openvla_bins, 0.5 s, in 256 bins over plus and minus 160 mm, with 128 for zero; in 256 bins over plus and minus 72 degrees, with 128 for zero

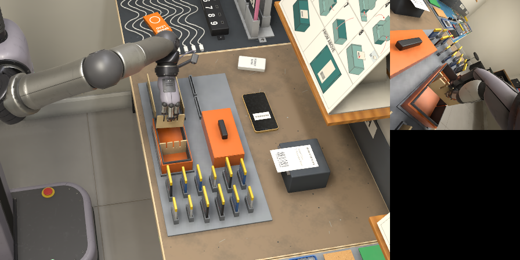R -66 -40 1783, -10 70 70, 17 71 -68, 0, tips 12 34 105, 20 44 106, 5 45 105, -9 34 48. Base. Camera 1433, 3 -65 -76

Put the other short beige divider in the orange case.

129 133 135 128 128 128 0 128 128 128 128 128 128 128 128 128 128 128 128 128 128 128
